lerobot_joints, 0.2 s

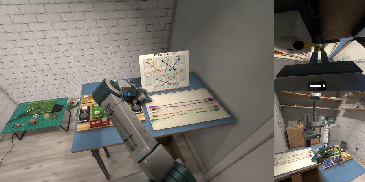R joints -26 71 -43 81 -6 46 -74, 637 -160 821, -8 -71 -70, 99 -12 1, 11. Torso joints 532. Base. Head -16 43. Camera 3 127 1549, 70 -20 -68, -28 -96 0
{"j1.pos": -25.5, "j2.pos": 70.9, "j3.pos": -43.3, "j4.pos": 80.8, "j5.pos": -5.6, "j6.pos": 45.6, "j7.pos": -74.0, "grip.pos": 10, "t1.pos": 532.2, "forward.pos": 0.0, "left.pos": 0.0, "turn_left.pos": 0.0, "pan.pos": -16.1, "tilt.pos": 42.8}

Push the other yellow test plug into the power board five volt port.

{"j1.pos": -25.7, "j2.pos": 69.5, "j3.pos": -43.4, "j4.pos": 81.5, "j5.pos": -5.6, "j6.pos": 45.9, "j7.pos": -74.0, "grip.pos": 0, "t1.pos": 532.4, "forward.pos": -0.1, "left.pos": 0.0, "turn_left.pos": 0.0, "pan.pos": -16.1, "tilt.pos": 42.8}
